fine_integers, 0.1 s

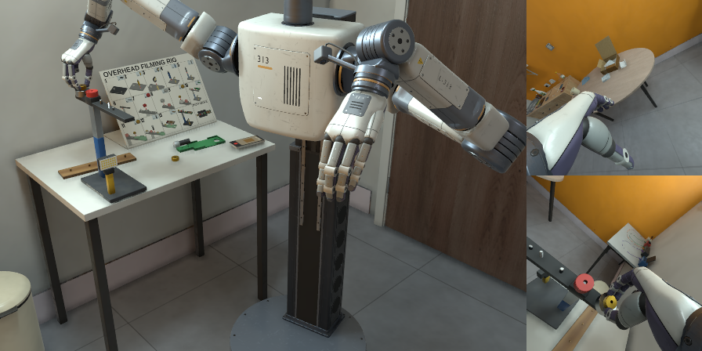R 143 -719 313, 0 0 -100, 99 -16 0, 19, tips 14 27 124, 24 61 125, 6 62 125, -10 40 61, -21 40 55. L 520 347 433, 0 0 -100, -100 0 0, 96, tips 15 12 123, 21 -106 124, 4 -106 125, -13 -107 122, -28 -104 102. Base. Camera 1275 678 841, -76 -48 -45, -54 84 0
14317,-71942,31347,-23967,-20299,-87,1918,1395,2733,12401,2385,6149,12530,607,6154,12498,-994,4023,6114,-2093,3982,5510,51954,34690,43298,-22223,22201,7,9600,1508,1203,12308,2108,-10566,12423,400,-10620,12530,-1251,-10691,12154,-2811,-10438,10221,0,0,0

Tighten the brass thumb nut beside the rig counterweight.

14319,-71945,31447,-27993,-14271,-87,376,1696,4429,11999,2267,5373,12251,583,5489,12203,-996,4022,5887,-2093,3982,5310,51963,34715,43292,-22225,22208,-4,9600,1508,1203,12308,2108,-10566,12423,400,-10620,12530,-1251,-10691,12154,-2811,-10438,10221,-5,3,-3
